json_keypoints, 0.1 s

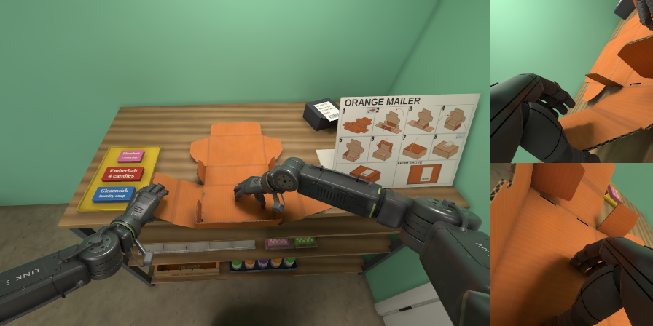R 492 -40 14, 1 1 -100, 39 92 2, 74, tips 13 -3 105, 18 83 105, 3 83 105, -11 84 102, -23 83 88. L 458 220 83, 57 1 -82, -75 42 -52, 60, tips 14 -2 104, 18 -74 105, 3 -74 105, -11 -75 102, -23 -76 91. Base. Head -3 49. Camera 126 -3 631, 65 -3 -76, -5 -100 0
{"right": {"points": [491.0, -41.6, 134.1, 474.0, -83.5, 13.4, 510.6, 3.2, 14.9], "thumb": [13.2, -3.4, 104.8], "index": [18.0, 83.1, 105.0], "middle": [2.6, 83.4, 105.2], "ring": [-10.5, 83.5, 102.1], "little": [-23.2, 83.1, 88.4]}, "left": {"points": [389.3, 218.1, 181.4, 428.2, 236.6, 62.5, 488.0, 203.0, 103.8], "thumb": [13.8, -1.9, 104.4], "index": [17.8, -74.5, 105.3], "middle": [3.2, -74.5, 105.3], "ring": [-10.6, -74.8, 102.5], "little": [-23.4, -75.5, 91.0]}, "base": [0.0, 0.0, 0.000], "head": [-0.052, 0.861]}

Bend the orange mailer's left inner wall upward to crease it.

{"right": {"points": [491.3, -41.9, 123.9, 471.9, -87.1, 4.0, 510.0, 3.2, 3.9], "thumb": [13.1, -5.2, 104.3], "index": [17.9, 82.2, 104.6], "middle": [3.5, 87.3, 106.3], "ring": [-10.5, 83.7, 102.1], "little": [-23.1, 82.4, 88.6]}, "left": {"points": [389.1, 175.4, 220.7, 430.0, 203.4, 104.9, 485.6, 165.1, 140.4], "thumb": [11.8, -5.9, 104.4], "index": [17.8, -74.6, 104.9], "middle": [3.2, -74.6, 105.4], "ring": [-10.6, -75.0, 102.5], "little": [-23.3, -75.7, 91.0]}, "base": [0.0, -0.1, 0.000]}
